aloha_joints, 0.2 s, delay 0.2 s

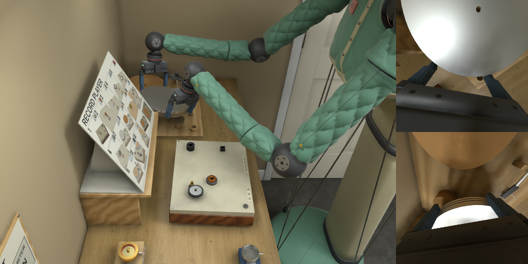R joints 31 24 -20 78 46 -95 71, 862 -295 939, 3 28 -96, -82 -53 -19, 110. L joints 27 5 -47 93 13 -95 -4, 731 -111 930, 27 -4 -96, -76 -62 -19, 110. Torso joints 943. Base. Camera 662 1109 1790, -1 -79 -62, -100 -2 4
[0.472, 0.087, -0.818, 1.618, 0.225, -1.651, -0.073, 1.00, 0.540, 0.411, -0.351, 1.366, 0.801, -1.656, 1.245, 1.00, 0.943, 0.000, 0.000, 0.000]

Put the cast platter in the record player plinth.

[0.449, 0.097, -0.779, 1.655, 0.272, -1.570, -0.085, 1.00, 0.555, 0.416, -0.380, 1.418, 0.763, -1.711, 1.293, 1.00, 0.943, 0.000, 0.000, 0.000]
